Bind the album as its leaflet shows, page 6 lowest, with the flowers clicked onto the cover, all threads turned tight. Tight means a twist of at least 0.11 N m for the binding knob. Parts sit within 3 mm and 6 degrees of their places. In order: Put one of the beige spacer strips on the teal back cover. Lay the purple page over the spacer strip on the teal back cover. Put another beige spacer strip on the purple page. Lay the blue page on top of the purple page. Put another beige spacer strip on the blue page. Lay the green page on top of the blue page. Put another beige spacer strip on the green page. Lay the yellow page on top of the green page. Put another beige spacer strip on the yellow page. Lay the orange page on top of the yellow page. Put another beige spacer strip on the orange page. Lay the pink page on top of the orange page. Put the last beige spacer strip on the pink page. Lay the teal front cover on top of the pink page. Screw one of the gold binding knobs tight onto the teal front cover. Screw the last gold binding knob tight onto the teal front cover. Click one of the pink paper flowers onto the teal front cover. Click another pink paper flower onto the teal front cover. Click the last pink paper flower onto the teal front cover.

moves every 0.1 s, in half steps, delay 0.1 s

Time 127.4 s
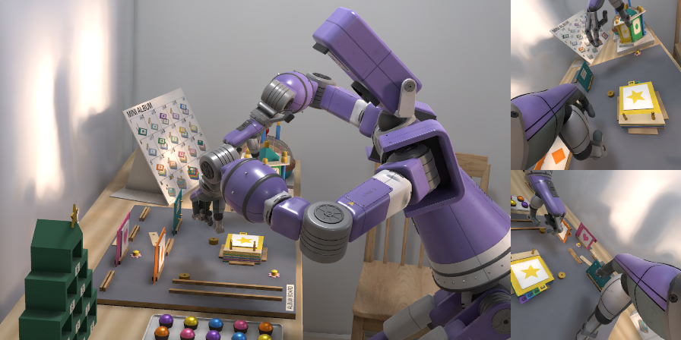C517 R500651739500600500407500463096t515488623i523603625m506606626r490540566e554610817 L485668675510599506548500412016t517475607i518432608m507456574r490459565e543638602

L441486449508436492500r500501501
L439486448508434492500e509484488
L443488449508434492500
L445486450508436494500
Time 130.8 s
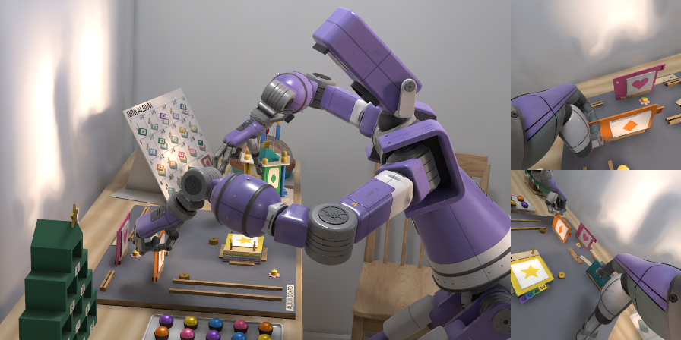C517 R500651739500600500407500463096t515488623i523603625m506606626r490540566e554610817 L456673650502595531600496508000t517462607i519447609m507456574r490459566e545638601

R481474449504494518500 L499474502t502491494i502510493m500500497r500500497
R469462425505490528500 L504456507502498494500t502485490i503515489e489474503
R463456409505488535500 L510446517507496483500t503484489i504516488m500500497r500500497
R465456410505488535500 L520452534515492467500t503483490i504516488m500500497r500500497
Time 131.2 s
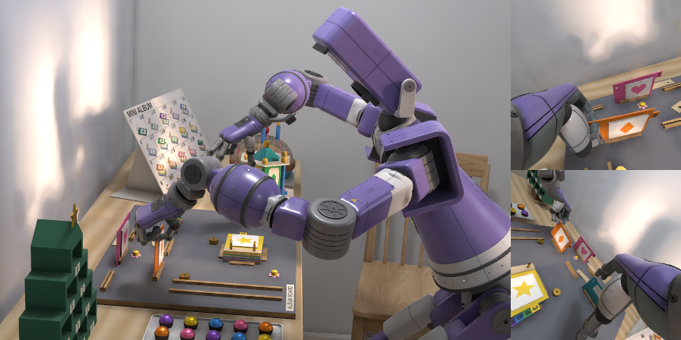C517 R494645727484599502410487457096t515488623i523603625m506606626r490540566e547607811 L457666651504595532599493509000t518461605i519449607m507456571r490459564e544635601

R465458414505488535500e454476434 L528466551521486452500m500500497r500500497
R469462425504490530500e464476441 L534476559523484444500m500500497r500500497
R474470437503490526500 L536478559524484442500t502484490m500500497r500500497
R479476449502492521500 L537476562526482443500
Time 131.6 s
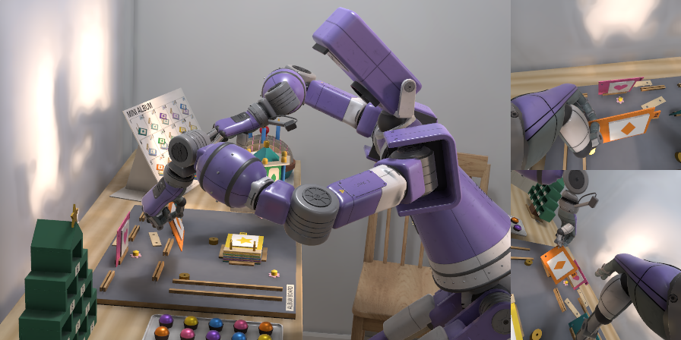C517 R486636709461592504420468450096t515488623i523603625m506606626r490540566e537602796 L464659663532581548589456514000t518461605i519448608m507456568r490459560e536631608

R485482465500496515500 L536478559525484445500m500500497r500499497
R493490481500498508500 L534482557523486446500
R497498495 L530484550519486451500m500500497
R500500500 L527486545517488459500m500499498r499499499
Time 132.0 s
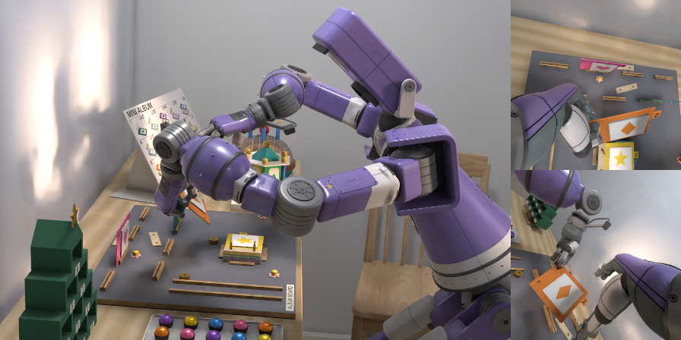C517 R483633702453588503424462447096t515488623i523603625m506606626r490540566e533601790 L473653676553553566562422513000t518461605i519448608m507456565r490458557e529631617

L525488538516490465500
L521492531514492473500
L515494523510494478500
L508496515506496487500
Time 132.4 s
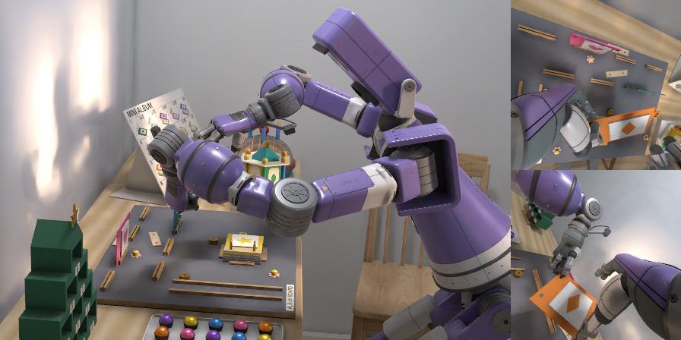C517 R483633702453588503424462447096t515488623i523603625m506606626r490540566e533601790 L478650684559532575540409507000t518461605i519448608m507455563r489457556e527633622

hold
hold
hold
R499526487497508497500
R499550475493514496500
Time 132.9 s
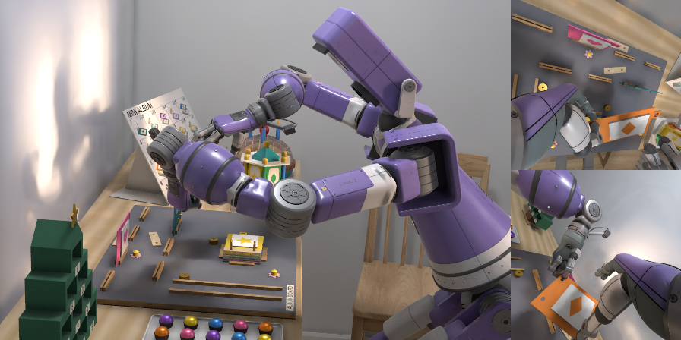C517 R483633702453588503424462447096t515488623i523603625m506606626r490540566e533601790 L479649685559528576537407506000t518461605i519448608m507455563r489457556e527634622

R495560472493514496500e476530460
R491556479494512498500e482524468
R488546491
R488534497498502499500 L500500500
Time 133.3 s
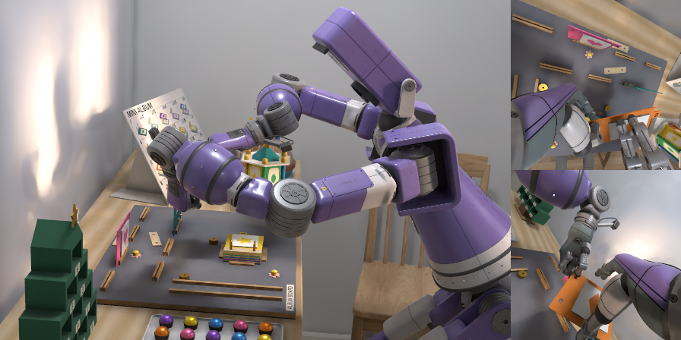C517 R482644697456590503419461457096t515488623i523603625m506606626r490540566e529607783 L478649685559528576537407506000t518461605i519448608m507455563r489457556e527634622

R494518500
hold
R500500500
hold
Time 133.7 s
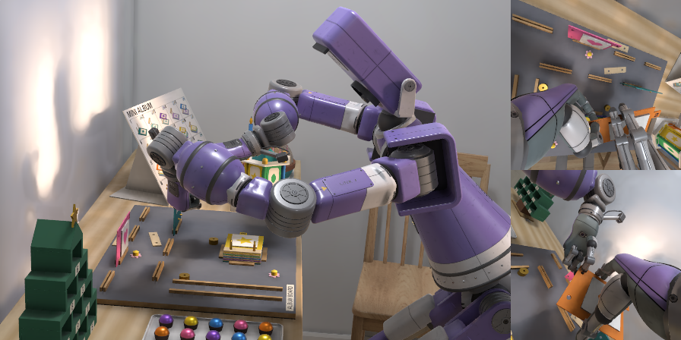C517 R481649697456590503418461458096t515488623i523603625m506606626r490540566e528610782 L478649685559528576537407506000t518461605i519448608m507455563r489457556e527634622

Rt500503501i501498500m500498500
Rt500505501i501496500m500496499
Ri500497500m500496500
Rt500505501i500505499m500495500
Rt500501500m500495500
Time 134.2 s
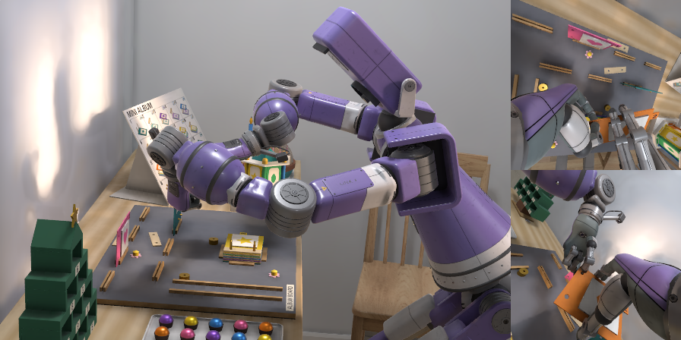C517 R481649697456590503418461458093t515492624i523598627m506602625r490540566e528610782 L479649685559528576537407506000t518461605i519448608m507455563r489457556e527634622

Rm500495500
Rm500495500
Rm500495500
Rt500505501i500501500m500499500
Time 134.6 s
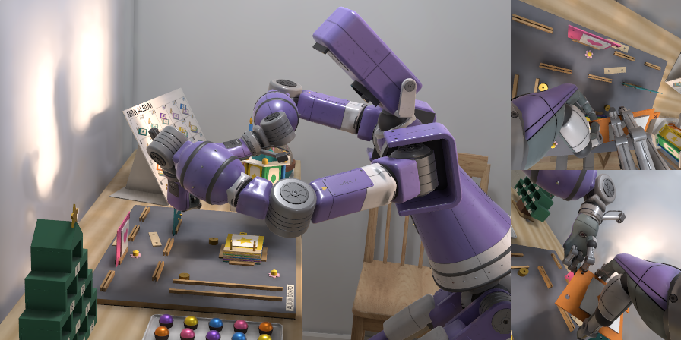C517 R481649697456590503418461458092t515493624i523602626m506597625r490540566e528610782 L479649685559528576537407506000t518461605i519448608m507455563r489457556e527634622

Rt500510502i500498501m500498500r500500498
Rt500512502i500496501m500496500r500500497
Rm500494500
Rt501509501m500493500r500500497
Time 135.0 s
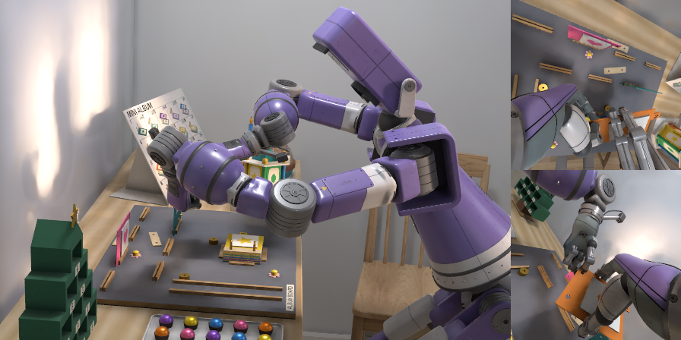C517 R481649697456590503418461458087t514496625i523600626m506597625r490540564e528610782 L478649685559528576537407506000t518461605i519448608m507455563r489457556e527634622

Rr500500497
hold
Ri500499500r500500497 Lt502488493i503513490
Lt501496498i501505497
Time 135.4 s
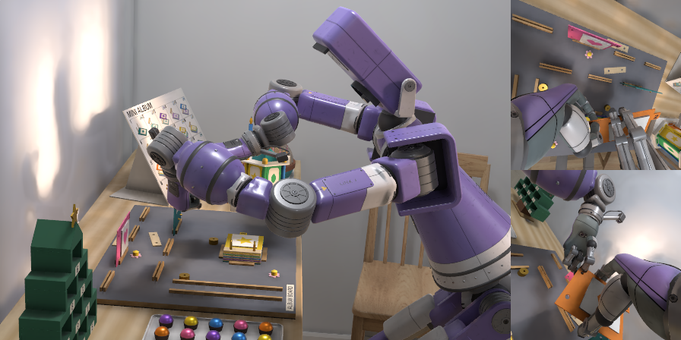C517 R481649697456590503418461458087t515496624i523599626m506596625r490540560e528610782 L479649685559528576537407506000t518461605i519448608m507455563r489457556e527634622

Lt500501500i500499500
Rt500510502r500501498 Lt500502500
Lt500502500i500498500
Lt500502500i500498500
Rm500495500r500501499 Lt500505500i499493500m500500502r500501501
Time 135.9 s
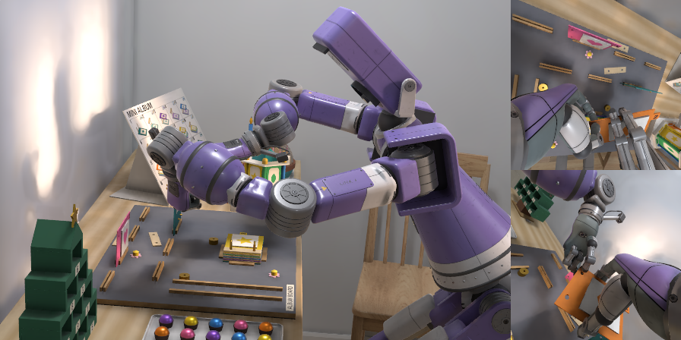C517 R481649697456590503418461458087t515495625i523599626m506595625r490541557e528610782 L478649685559528576537407506000t518463606i519446608m507455563r489457556e527634622

Lt500506501i499490499m500501506r500501505
Lt500504500r501502506
Li499497500m499500506r501502506
L499500498m499500506r500501505
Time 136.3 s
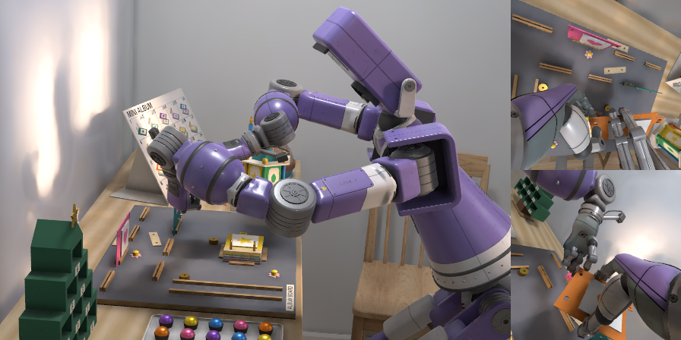C517 R481649697456590503418461458087t515495625i523599626m506595625r490542556e528610782 L478649685559528576537407506007t518468606i518437607m507456568r490459561e527634622

L493496481i500501500
L485492463499502502500t500500501i500501500m500500502r500500502
L481488447499512512500m500500501
R502500501501502498500 L483486441499524525500m500500501
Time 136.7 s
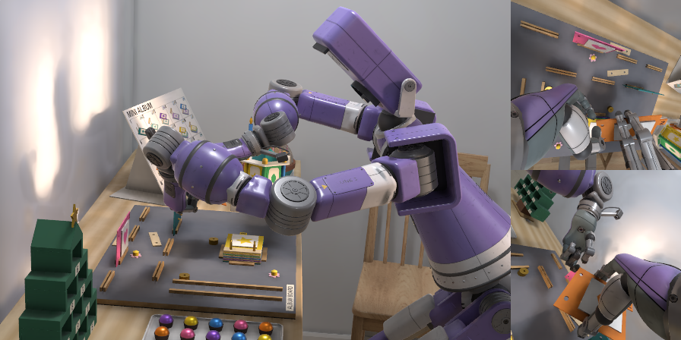C517 R481649697456590503418461458087t515495625i523599626m506595625r490542556e528610782 L476648680560529575538408506006t518468606i518437608m506456573r490460565e526632622

R515508498502510494500 L492490452498536537500
R528516495501520488500 L503494468496546545500e509482484
R546526492501530480500 L507498475495548548500
R561536490502540471500e482502435 L509498475495548548500
